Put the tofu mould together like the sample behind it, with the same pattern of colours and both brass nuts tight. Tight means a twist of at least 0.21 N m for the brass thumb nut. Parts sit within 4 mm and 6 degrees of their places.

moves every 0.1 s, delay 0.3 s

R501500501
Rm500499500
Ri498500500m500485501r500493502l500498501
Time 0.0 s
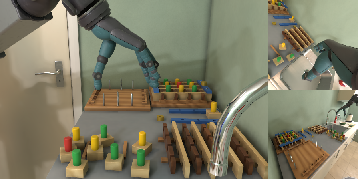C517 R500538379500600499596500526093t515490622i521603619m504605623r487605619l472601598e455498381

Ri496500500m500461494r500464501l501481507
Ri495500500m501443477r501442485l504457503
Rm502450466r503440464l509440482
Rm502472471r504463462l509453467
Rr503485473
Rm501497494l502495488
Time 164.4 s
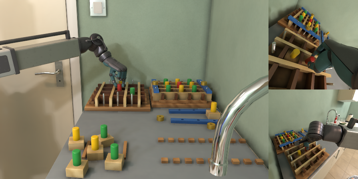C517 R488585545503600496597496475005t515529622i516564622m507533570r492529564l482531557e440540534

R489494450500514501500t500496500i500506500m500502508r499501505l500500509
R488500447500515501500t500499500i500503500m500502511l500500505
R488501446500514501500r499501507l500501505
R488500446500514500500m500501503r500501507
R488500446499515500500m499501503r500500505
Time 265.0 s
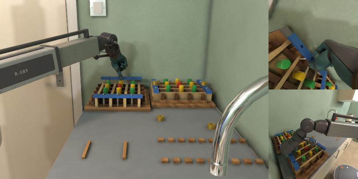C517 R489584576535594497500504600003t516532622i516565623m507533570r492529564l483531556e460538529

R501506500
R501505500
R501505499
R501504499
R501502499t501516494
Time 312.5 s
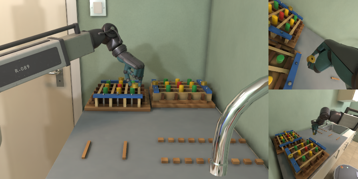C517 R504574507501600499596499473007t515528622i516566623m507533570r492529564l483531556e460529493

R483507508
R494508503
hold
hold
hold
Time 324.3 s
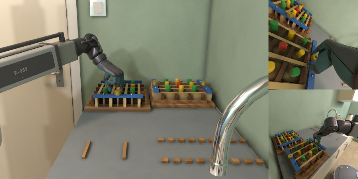C517 R485585518501600499596499473018t517524621i517577623m506537587r492531578l482532570e442539502

R527500502i500498500
R511500517i500501500
R507500523
R510501523t507504501
R494501518t509509500
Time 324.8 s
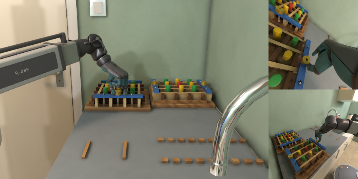C517 R490585510500600499596500472018t513521622i515571623m506536586r492531578l482532570e446539496

R473501512t506511500
R475500496t501503500
R492499482t498499500
R496499475
R491500476i499495499
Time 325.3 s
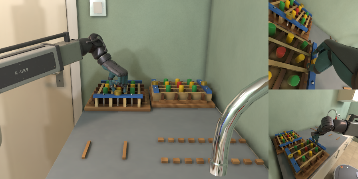C517 R487585521501600499596499472016t517524622i515572623m506536587r492531578l482532570e444539505

R508500480i499493499
R529500487i500493499
R527500502i500499500
R511500516
R507500523i500502501
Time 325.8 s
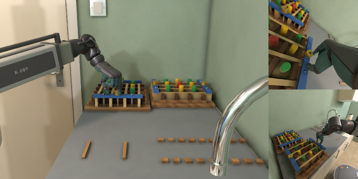C517 R484585511501600499596499473017t515523622i515573623m506536587r492531578l482532570e441539496

R509501523t508504499
R493501519t510508499
R473500512t507510499
R476499496t501503500
R492500482t498500500
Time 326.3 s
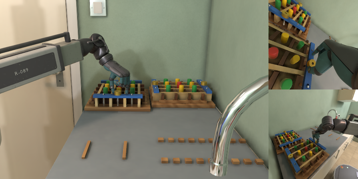C517 R492585518500600499596499473025t512515623i515573623m506536587r492531578l482532570e448539503

R496500475
R491500476i498496499
R507500480i498493499
R528500487i500492499
R526500502i500499500
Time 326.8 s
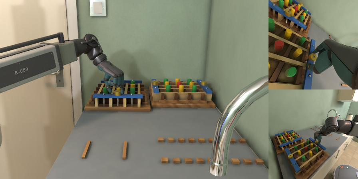C517 R485585515501600499596499473019t516523622i516578623m506536587r492531578l482532570e441539500

R510500517
R507500523
R512501521t505504500i500501500
R504501514t508508500
R491500504t505510499
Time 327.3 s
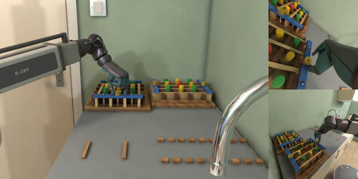C517 R490585512500600499596500472019t511520622i515571623m506536587r492531578l482532571e446539498

R486499492t501504499
R491500486t499500500
R497500489t498498500
hold
hold
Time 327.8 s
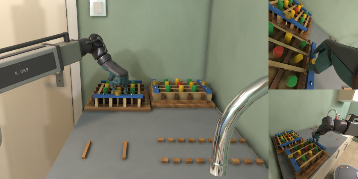C517 R489585518501600499596499472015t517525622i515572623m506536587r492531578l482532570e445539503

hold
R501500499t500503500i500499500
Rt500507500i500496500
Rt500510500i500492500
Rt500499500i501490499
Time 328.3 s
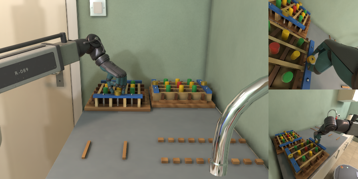C517 R488585515501600499596499472017t515523622i515572623m506536587r492531578l482532571e444539500

R502500499t500501500i500495500
Rt501515495i501489498m500499498r500500498l501500499
Rt503529490i504478494m501498496r500499496l501499496
Rt503528489i504478493m501498496l502499496
Rt503530488i504474492m501498496r500499496l502499496
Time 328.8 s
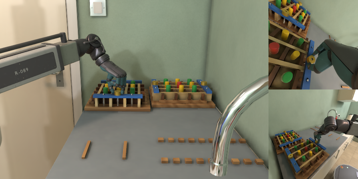C517 R488585515501600499596499472012t515525622i515566623m506536586r492531578l482532570e444539500

R502500499500503500500t503532485i504470489m500498496r500499496l502499496
R502500499500507500500t504535483i506467487m500499496r500499496l501499496
R502500499500509500500t503534483m500499496r500499496l501499496
R502500499500510500500m500499496r500499496l501500496
R502500499500510500500m500499496r500499496
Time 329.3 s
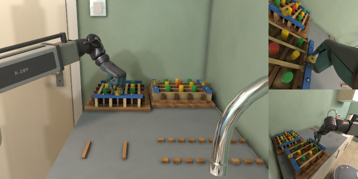C517 R488585515501600499596499471007t516528622i515566623m507534581r492530574l483531565e444539500

R502499499500510500500m500499496r500499496l500500498
R501499499500510500500t507534484m500499496r500499496l500500498
R501500498500510500500
R501500498500509500500t508531486i505472490m500500497r500500497l500501499
R501499498500509501500t509533485i505471489
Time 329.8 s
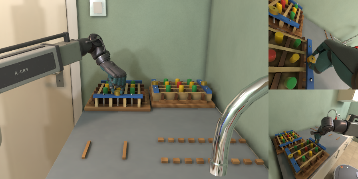C517 R488585515501600499589499455006t512528621i515565622m507532575r492528568l484530559e446539505

R501499499500510501500t509535483i505469488m500501498
R501500499500510500500r500501498
R501500499500510500500i505469488
R502499499500510500500
R502499499500510500500t511534484r499501498
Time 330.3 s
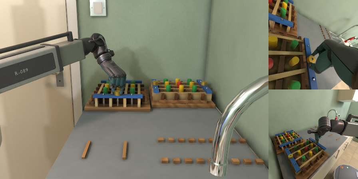C517 R488585515500600499580499440005t512528621i516564622m507532571r492528565l483531557e448539509

R501499499500510500500
R501500499500510501500t512535483i505470488
R501500499500510501500
R501499499500510500500
R501499499500510500500t513535483
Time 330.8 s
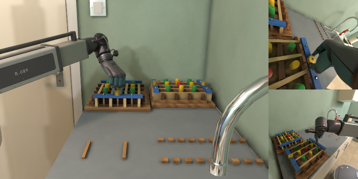C517 R488585515501600499567499426005t511528621i516564622m507533570r492529564l483531556e450539513

R501500499500510500500
R501499499500509500500t515535483
R501499499500506500500
hold
hold
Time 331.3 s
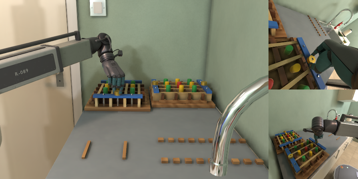C517 R488585515501600499554499416005t510528621i518564622m507533570r492529564l483531556e454539516

Rt512527489i502477492r500500499
R502499499500500501500t504510497i500492498
R501499499500494501500t500499500i500501500r499500500l499500500
R501500499501488501500r499500500l500500499
R501500499501485500500r500500499l501500500
R501500499500485500500t500500499i500501500r501500500l501500500
R501500499500485500500t499498499i500502500
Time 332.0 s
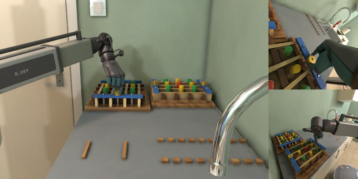C517 R488585515500600499554499416007t511527622i518565623m507533570r492529564l483531556e454538517

R501500499500485500500t501495499i500507500m500500505r500500503l500500502
R501500499500485500500t502495500i498507500m500501510l500500508
R501500499501485500500t503498501m500502511r499501509l500500511
R501500499501485500500t502501501m499503510l500500506
R501500499500485500500i499500500m499503507l500500505
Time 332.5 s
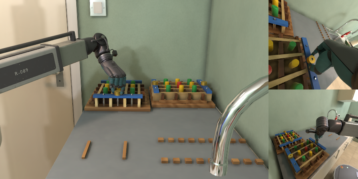C517 R488585515500600499574500433013t511523621i518569623m507533571r492529565l483531556e449539511

R501500500500485500500i499498500m500501503r500501503l500500504
R501500500500485500500t501501500m500501502r500501503
R501500499501485500500l500501502
R501500499501485500500m500501502r500501502l500501502
R501500499500485500500m500500501l500501502
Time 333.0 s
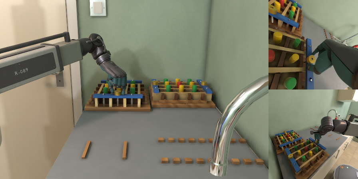C517 R488585515500600499590500456018t514522622i515574623m506536585r492530575l482531567e446539505

R501500500500486500500l500501502
R501500499500491500500
hold
R501500499
hold
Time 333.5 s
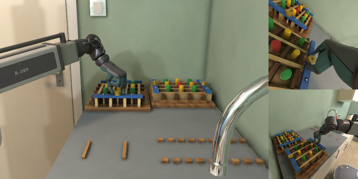C517 R488585515500600499598500481017t515522622i515572623m506536587r492531578l482532570e444539498

Rt500501500
Rt500505500i500497500
R502499500t500508500i500494500
Rt500511500i501491499
Rt500499500i501490499
Rt501504499i501498500r500500499
Rt502518494i502486497m500499497r500499497l501500498
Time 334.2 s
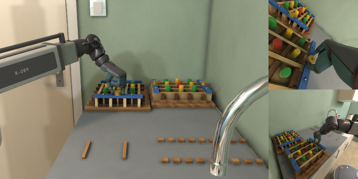C517 R488585515500600499599500484012t515526622i515570623m506536587r492531578l482532570e444539497

Rt504531487i505473491m500498496r500499496l501499496
Rt505536483i506467487m500498496r500499496l502499496
Rm500498496r500499496l502499496
R501500499501504500500t505536483i506467487m500498496r500499496l502500496
R501500499501508500500m500499496r500499496l501499496
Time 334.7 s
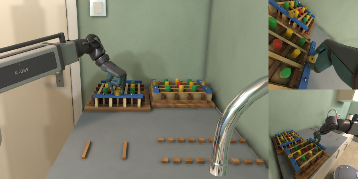C517 R488585515500600499599500484007t515528622i516565623m506535584r492531576l482532568e444539497

R501500499500510500500m500499496r500499496l501499496
R502500499500510500500m500499496r500499496l500500497
R502500499500509500500m500499496r500499496l500500498
R501500498500509500500m500499496r500499496l500500498
R501500498500510500500t509535483m500499496r500499496l500500498
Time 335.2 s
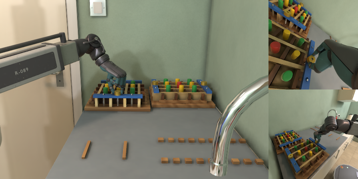C517 R488585515500600500596500473005t513528622i515564622m507533578r492529570l484530561e444539499

R501500498499510500500
R501500498499508500500t511535483m500500497r500500497l500501499
R501500498500506500500
R501500497500504501500t513536483m500501498
R501500498500504501500
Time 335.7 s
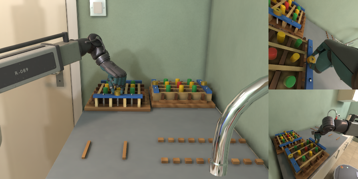C517 R488585516501600500591499458004t509529622i516564622m507531572r492528566l483530557e445539503

R501500498500504500500t514536482r500501498
R500500498500504500500
R500500498500504500500
R501500498500504500500
R501500498500504500500t515536482
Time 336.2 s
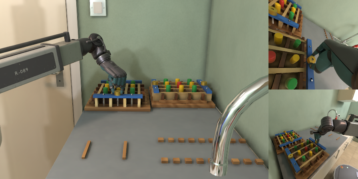C517 R488585515501600500588499453005t509528622i516564622m507532570r492528564l483531556e446539505

R501500498500504501500
R501500498500504501500
R501500498500504500500
R500500498499504500500t516536481i505468487
R501500498499504500500
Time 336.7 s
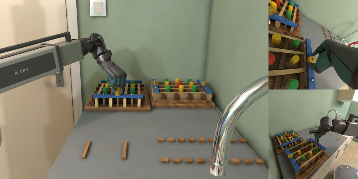C517 R488585515500600500585500448005t510528622i516564622m507532570r492529564l483531556e447539507

R501500498500504500500
R501500499501504500500
R501500499500504501500t517536482i504468487
R501500499500505501500
R501500499500500500500
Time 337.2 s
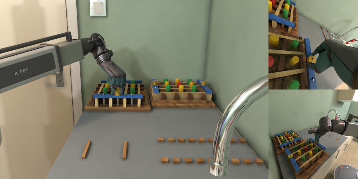C517 R488585515501600500582499443005t511529622i518564623m507532570r492529564l483531556e447539508

hold
Rt517537481i506469488
hold
hold
R501500499500499500500t513531487i504475492
